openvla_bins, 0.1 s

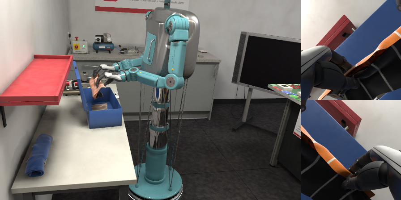R -361 -148 1758, -65 76 6, -67 -54 -51, 2, tips 15 44 125, 21 61 126, 4 60 126. L -307 -81 1604, -67 73 12, 70 57 43, 5, tips 15 -45 125, 22 -65 125, 5 -64 126. Base. Camera 768, 6 -93 -37

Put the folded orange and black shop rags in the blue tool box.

125 135 130 128 129 127 0 128 128 128 128 128 128 128 128 128 125 135 130 128 128 127 0 128 128 128 128 128 128 128 128 128 128 128 128
